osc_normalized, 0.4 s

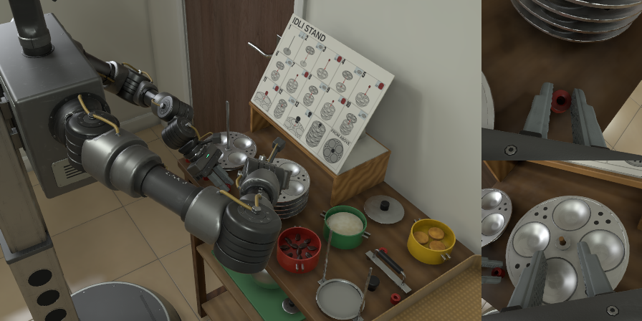R 506 -277 1008, 58 50 -65, 65 -76 0, 34. L 442 -130 883, 41 -57 -71, -81 -59 0, 21. Base. Camera -102 -1129 1962, 39 65 -65, 86 -51 0

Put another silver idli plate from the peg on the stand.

[0.000, 0.000, 0.000, 0.000, 0.000, 0.000, 0.38, 0.064, 0.108, 0.448, 0.000, 0.000, 0.000, 1.00, 0.000, 0.000, 0.000]
